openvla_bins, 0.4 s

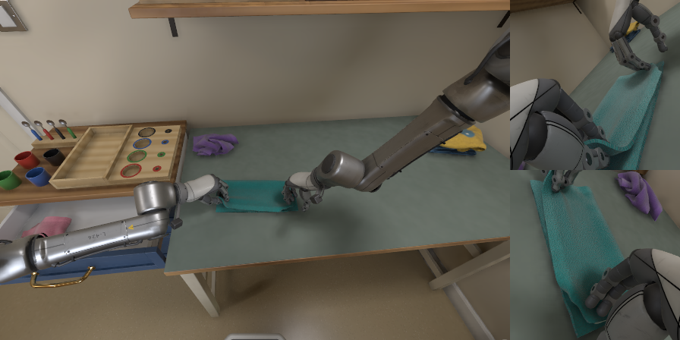R 138 112 705, 8 75 65, -68 -44 59, 38, tips 14 24 134, 25 78 136, 7 78 135, -11 78 131. L -109 98 719, 35 44 83, -73 68 -6, 0, tips 18 -45 134, 25 -58 136, 6 -56 135, -11 -51 132. Base. Head 0 46. Camera 1396, 0 -69 -72

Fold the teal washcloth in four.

139 138 119 128 128 128 97 128 128 128 128 129 127 128 128 128 128 128 128 128 128 128 128 128 128 0 128 128 128 128 128 128 128 128 128 128 128 128 128 128 128 128 128
